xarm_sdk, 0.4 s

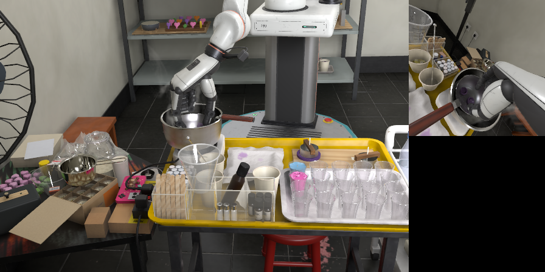R 683 -153 125, 1 1 -100, 60 -80 0, 29, tips 21 31 177, 21 101 178, 9 62 105, -14 57 93, -30 56 84. Base. Camera 1780 273 661, -84 -31 -44, -32 95 -5
arm.set_servo_cartesian([682.9, -153.1, 124.9, -179.9, -0.7, 36.9])
arm.set_gripper_position(180)
arm.move_thumb(21.2, 31.3, 176.7)
arm.move_index(21.3, 101.2, 177.9)
arm.move_middle(9.0, 61.8, 104.8)
arm.move_ring(-13.9, 57.2, 93.2)
arm.move_little(-30.3, 55.5, 84.4)
base.move(0.0, 0.0, 0.0)

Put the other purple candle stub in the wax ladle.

arm.set_servo_cartesian([683.4, -152.0, 177.1, -180.3, -0.3, 36.4])
arm.set_gripper_position(199)
arm.move_thumb(21.0, 30.2, 176.6)
arm.move_index(21.1, 103.0, 177.9)
arm.move_middle(8.9, 62.0, 105.2)
arm.move_ring(-13.9, 57.3, 92.9)
arm.move_little(-30.2, 56.0, 84.2)
base.move(0.0, -0.1, 0.0)
